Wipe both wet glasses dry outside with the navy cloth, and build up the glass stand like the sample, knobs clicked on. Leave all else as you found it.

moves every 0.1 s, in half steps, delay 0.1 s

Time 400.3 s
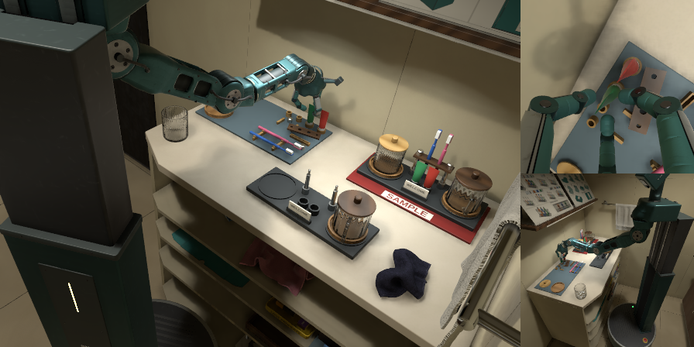C539 R556684562522593528442536427032t500475652i521512653m479512652e484634488

hold
Rt500505500i495497500m504498500
Rt500505500i495497500m505497500
Rt500505500i495497500m505497500
Rt500505500i495497500m505497500
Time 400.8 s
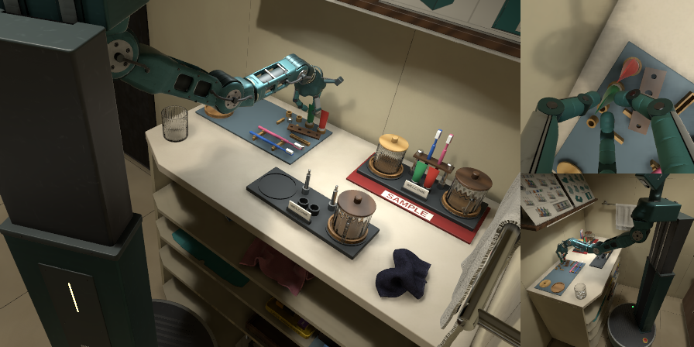C539 R556684562522593528442536427018t500483653i514508653m484509653e484634488

Rt500505500i494497499m505497499
Rt500505500i494497499m505497499
Rt500501500i497498500m505497500
Rt500503498i496498498m504498498
Rt500507496i491495494m508495495
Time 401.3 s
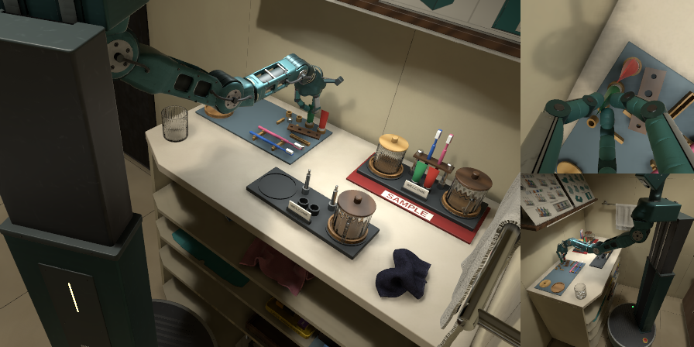C539 R556683562522593528442536427010t500486653i511506654m489507653e484634488

Rt500512494i486492491m512493492
R500496502t500512494i486492491m513493492
R500488502
R500466502
R500436500
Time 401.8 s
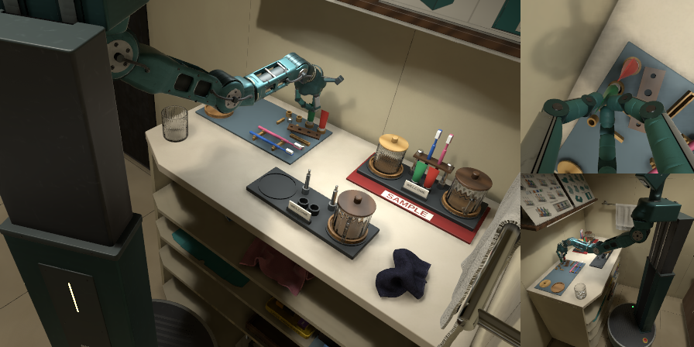C539 R556681562522594528442535427004t500485653i507504651m493504650e484634488

R498414492503500495500
R494404475506500490500
R490420445509502486500
R487450411508504480500
R485476385499504486500
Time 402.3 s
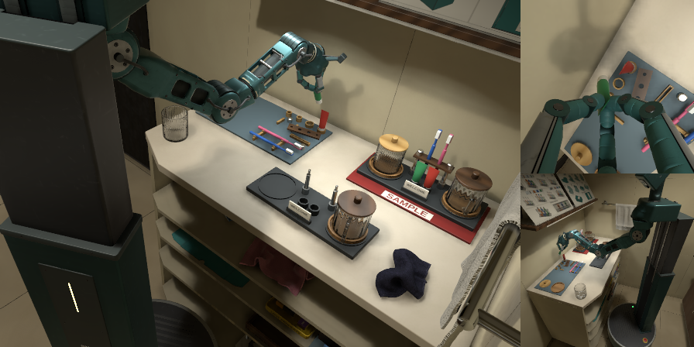C539 R554660551532589533445545430002t500487652i506504650m494504650e480644481

R485486376486504503500
R487488376475504518500
R490492377471502527500
R489492375473502526500
R486492372478502523500
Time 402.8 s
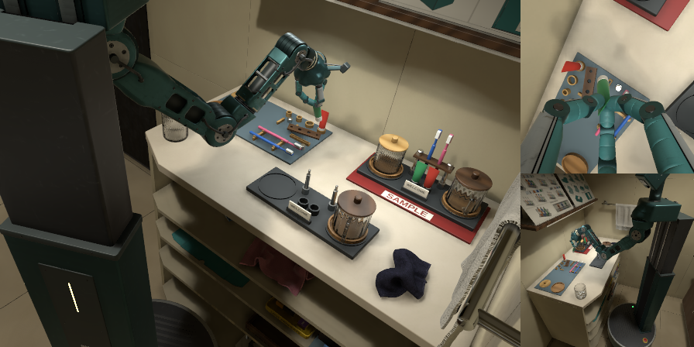C539 R550657519521596516439526425002t500487652i506504650m494504650e483648470

R486494370483502518500
R486496368487502515500
R486498368490502512500
R486500368492502508500
R484504368492502508500
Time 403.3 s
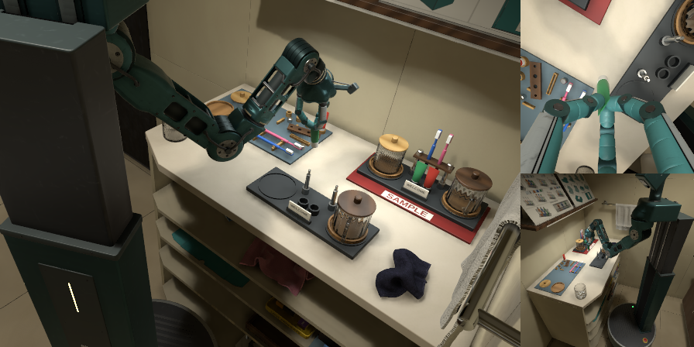C539 R546656485511599506435511424002t500487652i506504650m494504650e487651456

R484506370493502506500
R487520386494502510500
R491542414495500515500
R495562448495500515500
R500574480
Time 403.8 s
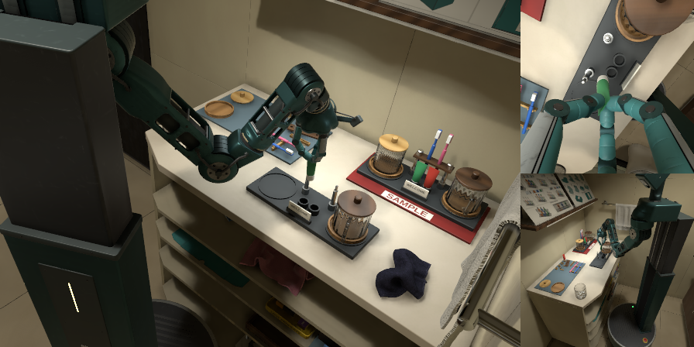C539 R542664460501600501434502425002t500487652i506504650m494504650e485655443

R502564498
R498544502
R498524500
R500514500
hold
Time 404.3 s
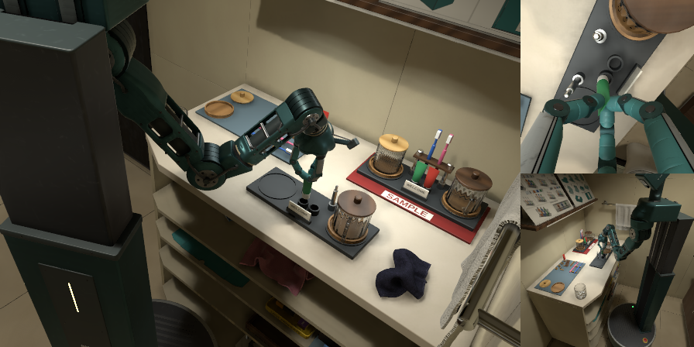C539 R542675459501600501434501425002t500487652i506504650m494504650e479659442

hold
R500500500
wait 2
R500500500498500500500
R498500500495500503500
R496504501493502506500
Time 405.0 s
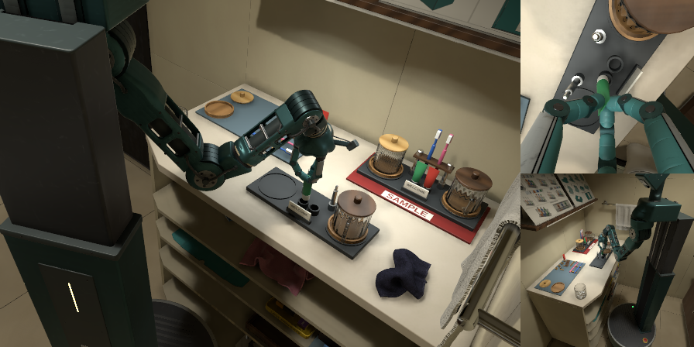C539 R542675459500600499434500425001t500487652i506504650m494504650e479658443

R496506501
R496510501497500503500
R498510500
R498510500
R500510500
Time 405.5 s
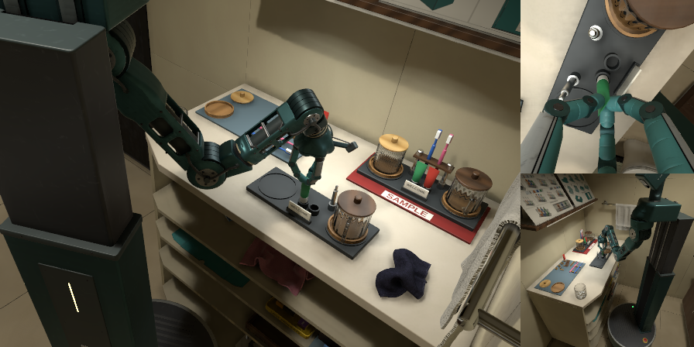C539 R542677459498600496434495425001t500487652i506504650m494504650e479659443

R500510500
R500510500
R500510500
R500510500
R500510500
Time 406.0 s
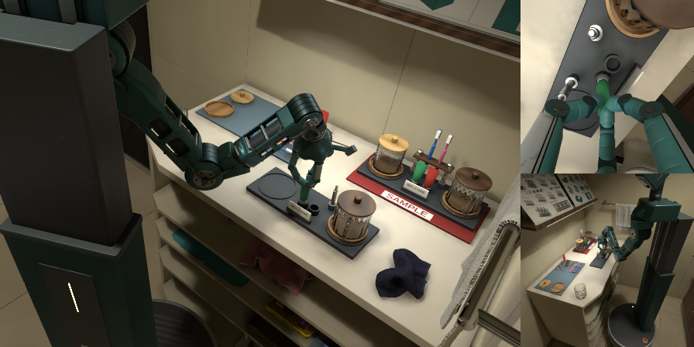C539 R542680459498600496434495425001t500487652i506504650m494504650e477660443

R500510500
R500508500
R498508500
hold
R500500500
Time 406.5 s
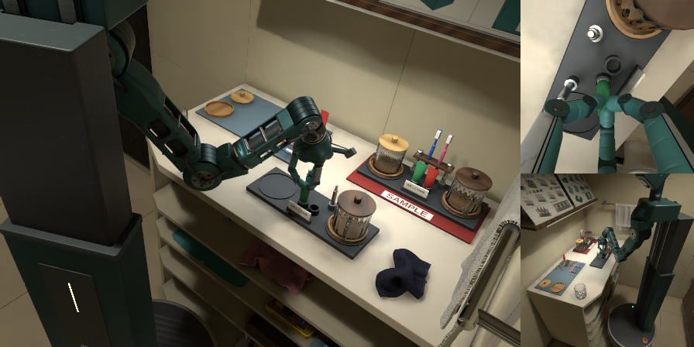C539 R542681459498600496434496425001t500487652i506503650m494504650e477660443

hold
hold
hold
hold
hold
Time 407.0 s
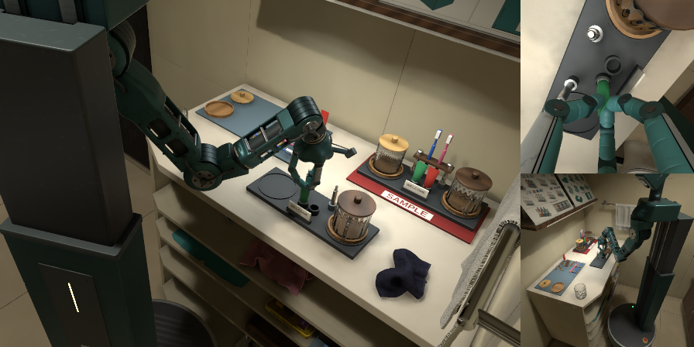C539 R542681459498600496434495425001t500487652i506503650m494504650e477660443

R498500500t500509496i492495495m507496496
Rt500503499i497498499m503499499
R500498500t500499500i501500500m499500500
R500496500t500499500i501501500m499501500
R500490500t500498500i502501500m498501500
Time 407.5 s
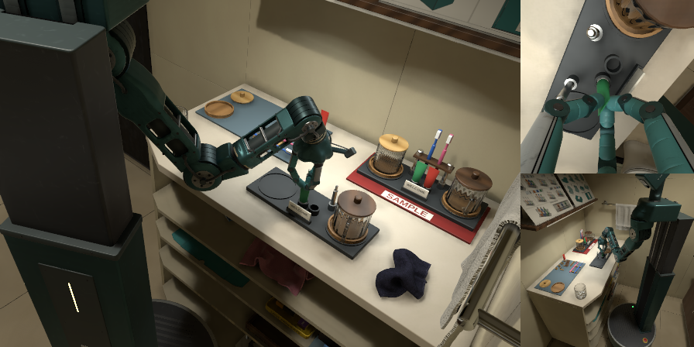C539 R542681459498600496434495425004t500486653i507504651m493504650e477660443

R500482500i502501500m498501500
R500476500t500495499i505503500m495503500
R500478500i508505501m493504502
R500486500t500496500m493504502
Ri506503501m494503502
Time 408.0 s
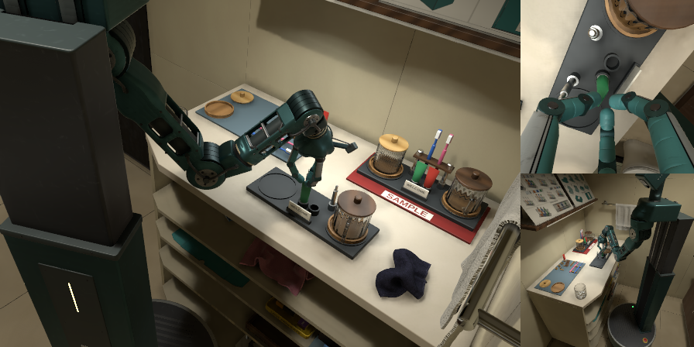C539 R542676459498600496434495425016t500481652i513508651m487507651e479658443

Ri503502501
hold
Rt500497500i503502501m497502501
R501498504t500492500i508504500m492504500
R501496512t500487500i512507500m488507500
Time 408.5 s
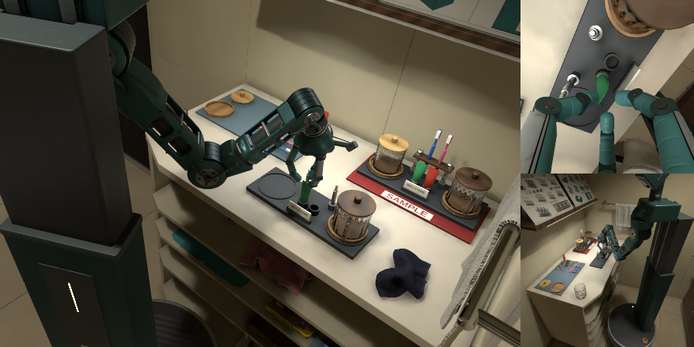C539 R542676459498600496434495425029t500477653i519511652m481511653e479658444

R500492529t500486500i513507500m487507500
R500488547502498500500
R502486577504494501500
R506488601504492501500
R505500616505490503500
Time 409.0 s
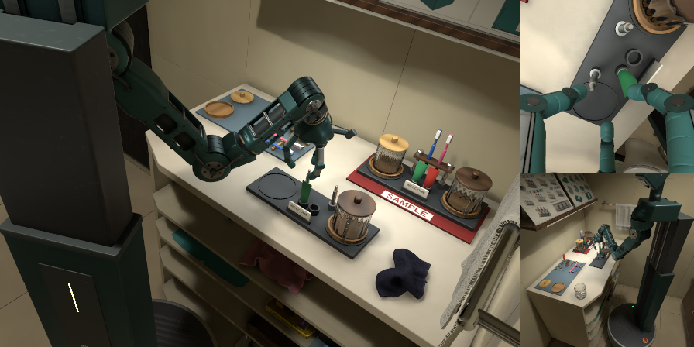C539 R542673475497600498436496423057t500463653i532518653m468518653e482656451

R504512614505490503500
R503528587504492501500
R503538559504494501500
R500538529
R500526510502498500500
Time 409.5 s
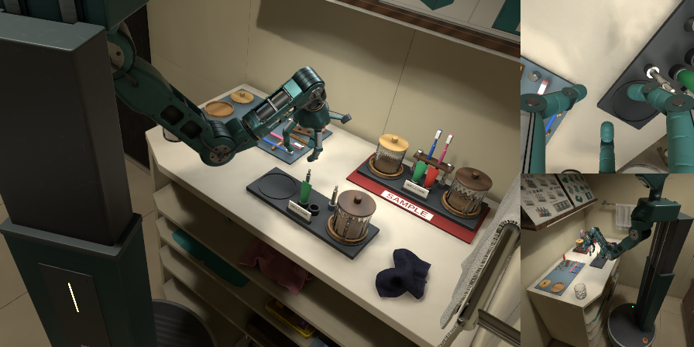C539 R543680495495600500442497419058t500463653i532519653m468519653e482654459

R500516502
R500508502
hold
hold
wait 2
Re502504500
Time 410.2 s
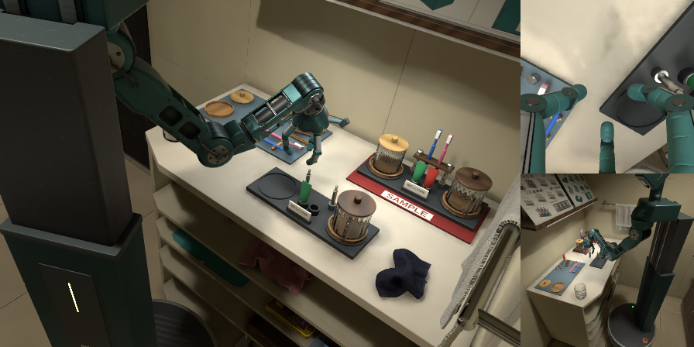C539 R543683495495600501442498419058t500463653i532519653m468519653e481654459

R500498500e506510501
Re509516502
Re511520504
Re513522505
Re515524505
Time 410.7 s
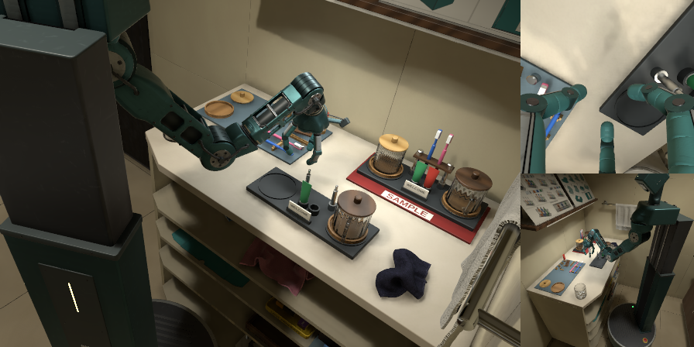C539 R543683495495600501442498419058t500463653i532519653m468519653e483659460

Re516526507
Re518526506
Re518524506
Re518522506
Re516522507
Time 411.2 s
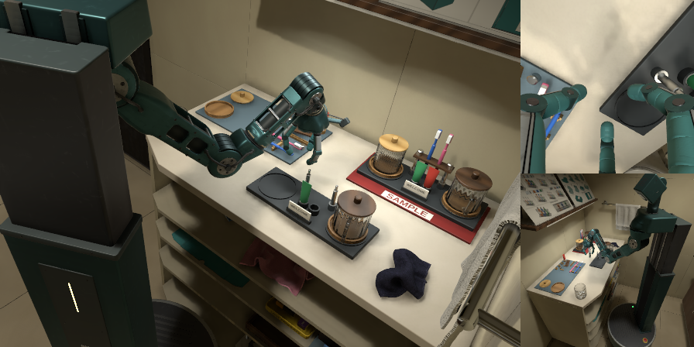C539 R543682495495600501442498419058t500463653i532519653m468519653e487665461

R500500500e515518505
Re511516504
R500500500e509512502
Re506508501
hold
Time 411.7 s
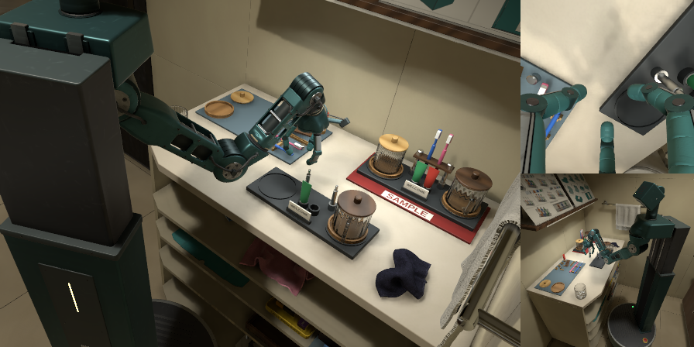C539 R543682495495600501442498419058t500463653i532519653m468519653e490669462

hold
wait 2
R499502504
R499504515
R501504534500498500500
R502504557500496500500
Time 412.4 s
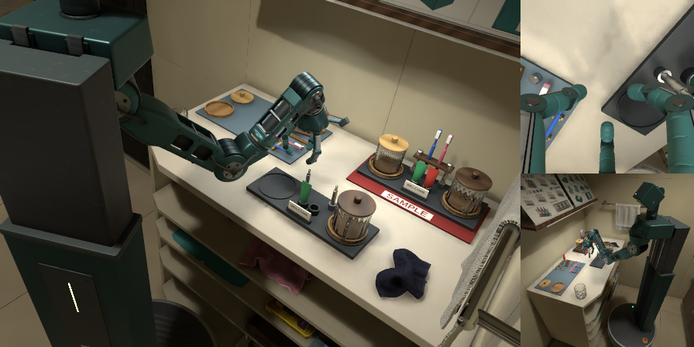C539 R543683499495600501442498418058t500463653i532519653m468519653e490668464

R502502585502492502500
R503502610502488502500
R504500624503486503500
R503504626503484503500
R504508624505484503500
